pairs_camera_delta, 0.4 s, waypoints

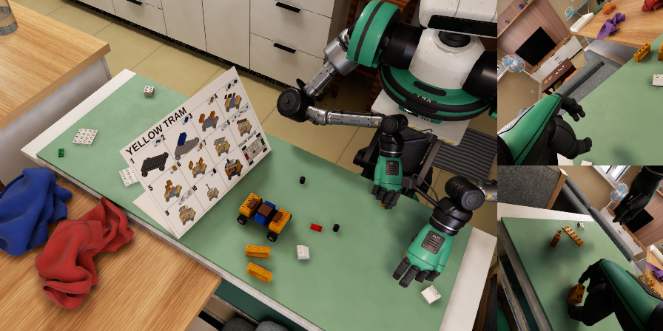R 397 92 1172, 0 62 78, -7 78 -62, 27, tips 15 18 125, 15 76 125, 6 44 74, -10 41 66, -22 39 59. L 359 235 927, -1 62 78, 59 -63 51, 39, tips 15 -20 125, 24 -74 126, 6 -74 126, -10 -40 66, -21 -39 59. Base. Camera 1017, 0 -62 -78

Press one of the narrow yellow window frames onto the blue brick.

R: position x=+0 y=+8 z=+10 grip=-1 thumb thumb_x=+0 thumb_y=+1 thumb_z=+0 index index_x=+0 index_y=+0 index_z=+0 middle middle_x=+0 middle_y=+0 middle_z=+0 ring ring_x=+0 ring_y=+0 ring_z=+0 little little_x=+0 little_y=+0 little_z=+0 | L: position x=+0 y=+0 z=+0 grip=-1 thumb thumb_x=+0 thumb_y=-1 thumb_z=-1 index index_x=+0 index_y=+0 index_z=+0 middle middle_x=+0 middle_y=+0 middle_z=-1 ring ring_x=+0 ring_y=+0 ring_z=+0 little little_x=+0 little_y=+0 little_z=+0 | base forward=+0 left=+0 turn_left=+0.0
